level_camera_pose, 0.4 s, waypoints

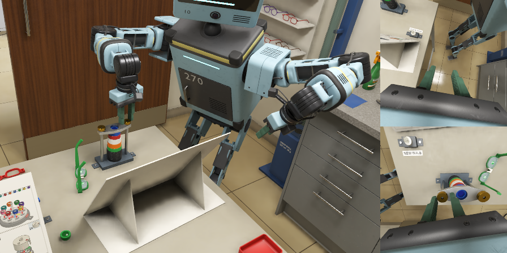R -144 717 1122, 1 100 2, -68 2 -74, 31. L 324 653 1019, -31 84 44, 81 0 58, 40. Base. Camera 888, 6 54 84, 99 -12 0
R464679530501600502432502426031 L581663505469584544581500558040 B500500500

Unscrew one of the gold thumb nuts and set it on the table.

R464679530501600502442502418012 L581663505469584544581499558040
